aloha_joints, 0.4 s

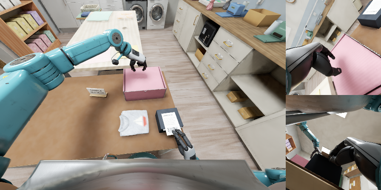R joints 11 46 -91 92 -130 -97 142, 257 -158 873, 89 46 -3, 3 0 100, 0, tips 15 44 123, 21 54 126, 4 55 125. L joints 87 18 -81 65 97 -57 -48, 602 23 983, 20 1 -98, -9 100 -1, 24, tips 15 -19 125, 15 -74 126, 6 -44 74. Torso joints 319. Base. Head 0 54. Camera 137 0 1364, 58 0 -81, 0 -100 0
[1.520, 0.315, -1.408, 1.135, 1.688, -0.986, -0.832, 0.25, 0.015, -0.019, 0.125, 0.015, -0.074, 0.126, 0.006, -0.044, 0.074, 0.188, 0.810, -1.590, 1.602, -2.262, -1.694, 2.477, 0.00, 0.015, 0.044, 0.123, 0.021, 0.054, 0.126, 0.004, 0.055, 0.125, 0.319, 0.000, 0.000, 0.000, -0.001, 0.949]

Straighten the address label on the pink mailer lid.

[1.533, 0.173, -1.349, 0.806, 1.746, -1.053, -1.040, 0.25, 0.015, -0.019, 0.125, 0.015, -0.074, 0.126, 0.006, -0.044, 0.074, 0.187, 0.809, -1.591, 1.599, -2.261, -1.692, 2.477, 0.00, 0.016, 0.052, 0.120, 0.020, 0.044, 0.122, 0.005, 0.051, 0.123, 0.319, 0.000, 0.000, 0.000, -0.002, 0.949]
